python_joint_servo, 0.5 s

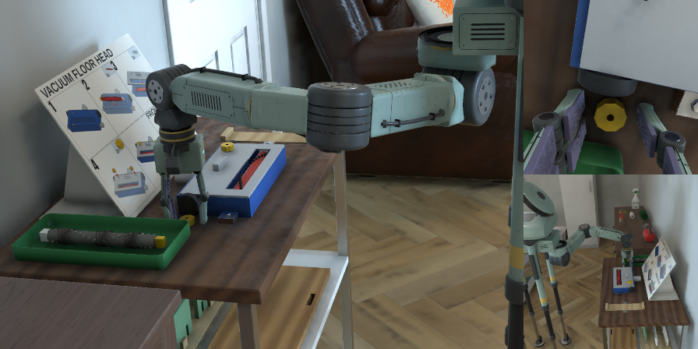R joints -71 101 90 102 -100 -88 47, 701 167 23, 0 0 -100, -98 -21 0, 46. Torso joints 550. Base. Camera 123 1524 696, 28 -88 -38, -96 -27 -8
arm.servo_j([-1.240, 1.756, 1.566, 1.787, -1.749, -1.537, 0.818])
arm.gripper.move(0.046)
torso.move(0.550)
base.move(0.000, 0.000, 0.000)

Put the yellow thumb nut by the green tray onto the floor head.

arm.gripper.move(0.000)
